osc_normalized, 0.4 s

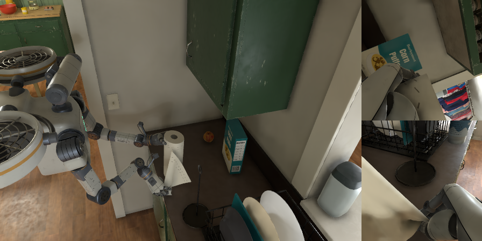R 455 -121 952, 58 10 -81, 15 -99 -1, 0, tips 12 42 125, 23 51 126, 1 51 127, -13 48 122, -27 49 109. L 524 15 1179, 36 -87 33, -93 -37 4, 90, tips 15 7 123, 20 -100 126, 3 -95 127, -13 -96 122, -29 -106 101. Camera 249 -1013 2107, 23 76 -60, 96 -29 1

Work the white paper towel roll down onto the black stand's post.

[-0.017, 0.001, 0.036, 0.000, 0.000, 0.000, 1.00, 0.000, 0.000, 0.000, 0.000, 0.000, 0.000, 0.000, 0.000, 0.000, 0.000, 0.000, 0.000, 0.000, 0.000, 0.000, 0.000, 0.000, 0.000, 0.000, 0.000, 0.000, -0.56, 0.000, 0.000, 0.000, 0.000, 0.000, 0.000, 0.000, 0.000, 0.000, 0.000, 0.000, 0.000, 0.000, 0.000, 0.000]
